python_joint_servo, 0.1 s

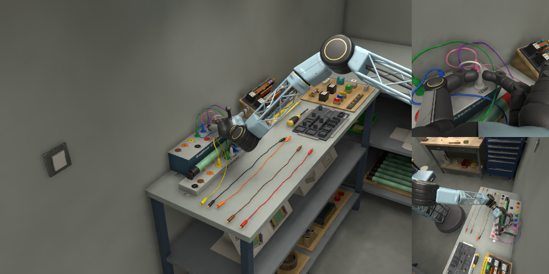R joints 23 75 40 83 32 -76 43, 1011 -140 126, 74 -63 -22, -65 -76 1, 6, tips 0 -16 159, 30 124 157, 0 13 161, -30 125 157. Torso joints 605. Base. Camera 141 1331 1099, 46 -71 -52, -86 -51 -7
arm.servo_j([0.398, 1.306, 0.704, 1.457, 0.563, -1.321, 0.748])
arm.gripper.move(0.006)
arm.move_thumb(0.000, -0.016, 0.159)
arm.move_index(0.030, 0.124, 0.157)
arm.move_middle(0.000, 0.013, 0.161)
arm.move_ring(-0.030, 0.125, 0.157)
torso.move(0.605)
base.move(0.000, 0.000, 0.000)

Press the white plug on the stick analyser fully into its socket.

arm.servo_j([0.398, 1.307, 0.704, 1.456, 0.563, -1.321, 0.747])
arm.gripper.move(0.000)
arm.move_thumb(0.000, -0.007, 0.151)
arm.move_index(0.030, 0.118, 0.163)
arm.move_middle(0.000, -0.005, 0.149)
arm.move_ring(-0.030, 0.119, 0.162)
